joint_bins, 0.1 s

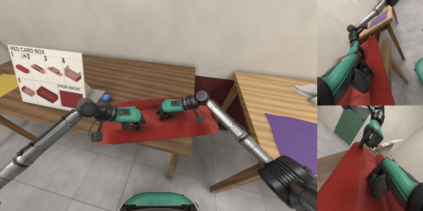R joints 34 26 -36 85 90 -65 -68, 480 -16 812, 2 39 -92, 5 92 39, 0, tips 21 44 80, 17 51 126, 6 43 75, -10 40 66, -23 39 60. L joints 19 46 -28 120 73 -63 -34, 396 85 854, 4 -17 -98, -29 94 -18, 0, tips 21 -44 80, 18 -44 123, 6 -43 74, -10 -40 66, -22 -39 60. Torso joints 256. Base. Head 0 42. Camera 129 -1 1307, 66 0 -75, 0 -100 0

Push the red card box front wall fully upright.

128 128 128 128 128 128 128 0 128 128 128 128 128 128 128 128 128 128 128 128 128 128 128 128 128 128 128 128 128 128 0 128 128 128 128 128 128 128 128 128 128 128 128 128 128 128 128 128 128 128 128 128
